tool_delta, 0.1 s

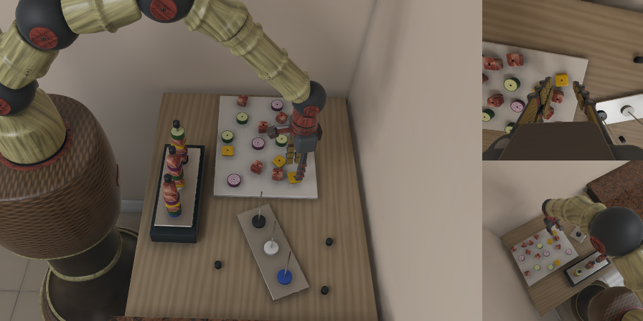R 169 1061 745, 1 100 0, 18 0 -98, 47. Base. Camera 1138, 1 81 58, 100 -1 0

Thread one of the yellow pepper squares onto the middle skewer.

R500499511500500498500 B500500500
